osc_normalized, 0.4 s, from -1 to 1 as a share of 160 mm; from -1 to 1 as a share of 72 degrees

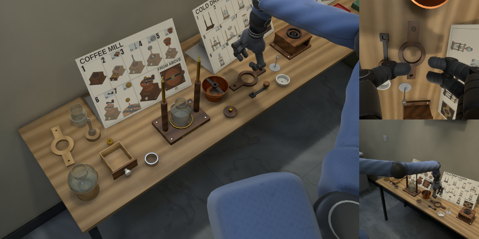R 799 -784 892, 12 -6 -99, 99 2 12, 28, tips 0 -26 159, 15 25 160, -15 25 160. Base. Camera 51 143 2059, 47 -36 -81, -61 -79 0

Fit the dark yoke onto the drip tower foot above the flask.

[0.115, -0.147, -0.100, 0.055, 0.073, -0.187, 0.63, 0.000, 0.000, 0.000, 0.000, 0.000, 0.000, 0.000, 0.000, 0.000, 0.000, 0.000, 0.000]
